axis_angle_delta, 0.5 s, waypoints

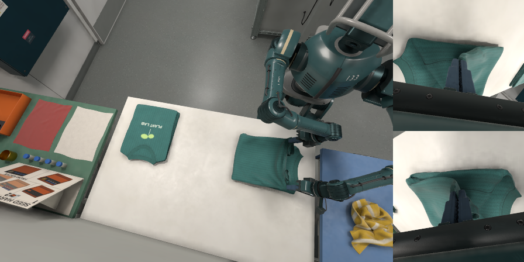R 308 16 910, 10 -44 -89, -19 87 -45, 3. L 541 72 915, 12 -49 -86, 18 -85 50, 2. Base. Camera 770 -251 1886, -29 -20 -93, -43 90 -6

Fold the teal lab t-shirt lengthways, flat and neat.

right position: -0.7 2.7 -4.4; rotation: -0.98 -0.22 -0.01 6.6; gripper: 0.0
left position: -0.3 2.8 -4.6; rotation: -0.99 -0.13 -0.02 8.2; gripper: 0.1
base: 0.0 0.0 0.0
